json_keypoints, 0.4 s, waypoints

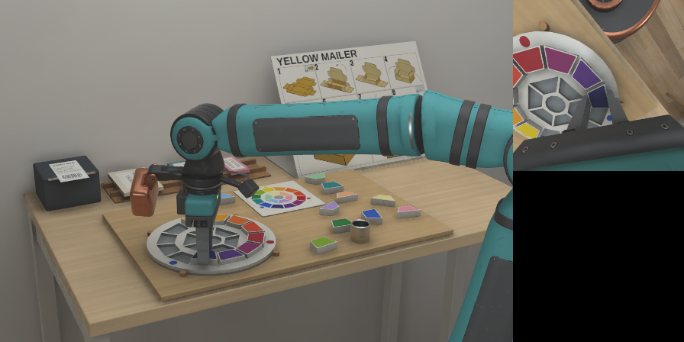R 257 381 41, 0 0 -100, -99 17 0, 31. Camera -981 401 667, 93 -8 -36, -9 -100 0
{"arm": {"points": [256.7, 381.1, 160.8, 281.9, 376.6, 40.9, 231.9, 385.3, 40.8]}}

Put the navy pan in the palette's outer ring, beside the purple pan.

{"arm": {"points": [256.9, 381.3, 157.3, 266.9, 379.5, 37.4, 247.2, 382.9, 37.3]}}
